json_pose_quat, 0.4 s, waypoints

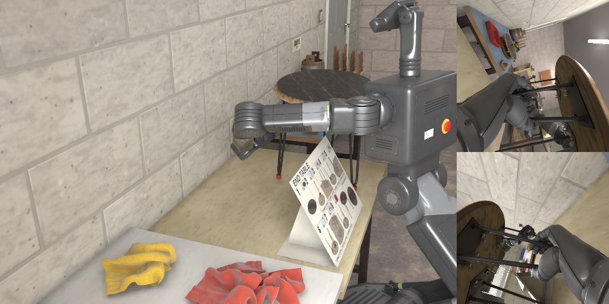R 455 -147 234, -56 78 29, 78 61 -13, 27, tips -2 18 120, 20 61 122, 4 58 121, -12 66 122, -28 100 104. L 459 93 276, -57 -72 40, -74 66 14, 40, tips -4 -4 122, 21 -62 124, 5 -55 121, -12 -60 121, -26 -87 107. Base. Camera -726 1328 818, 73 -58 -37, -63 -77 -4
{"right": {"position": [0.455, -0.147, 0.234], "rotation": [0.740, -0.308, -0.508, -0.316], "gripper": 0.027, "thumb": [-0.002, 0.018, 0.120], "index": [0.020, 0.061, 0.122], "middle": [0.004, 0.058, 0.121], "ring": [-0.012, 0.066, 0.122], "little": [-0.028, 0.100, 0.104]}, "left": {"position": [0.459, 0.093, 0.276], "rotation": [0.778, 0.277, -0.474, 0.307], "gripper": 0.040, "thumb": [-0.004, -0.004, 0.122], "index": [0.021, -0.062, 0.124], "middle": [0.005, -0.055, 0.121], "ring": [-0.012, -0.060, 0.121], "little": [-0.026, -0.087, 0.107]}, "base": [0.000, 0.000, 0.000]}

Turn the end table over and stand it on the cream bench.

{"right": {"position": [0.464, -0.155, 0.223], "rotation": [0.705, -0.310, -0.543, -0.334], "gripper": 0.009, "thumb": [0.015, 0.053, 0.113], "index": [0.020, 0.051, 0.119], "little": [-0.028, 0.097, 0.106]}, "left": {"position": [0.466, 0.076, 0.268], "rotation": [0.772, 0.257, -0.498, 0.301], "gripper": 0.022, "thumb": [0.016, -0.058, 0.110], "index": [0.020, -0.044, 0.117], "middle": [0.004, -0.055, 0.120], "ring": [-0.012, -0.057, 0.120], "little": [-0.028, -0.076, 0.109]}, "base": [0.000, 0.000, 0.001]}
